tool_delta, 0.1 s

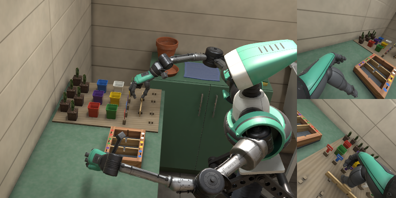R 25 994 1642, -9 100 -2, -99 -10 -14, 25, tips 15 27 124, 23 67 125, 6 67 125, -10 40 66, -22 39 59. L -92 981 1133, 28 72 64, 91 0 -40, 96, tips 15 12 123, 21 -106 124, 4 -106 125, -13 -107 122, -28 -104 102. Base. Camera 1964, 4 52 85, 100 -7 0

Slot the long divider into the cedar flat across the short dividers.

R466487503500497518501t500500500i500500500m500500500r500500500l500500500 L500500500 B500500500
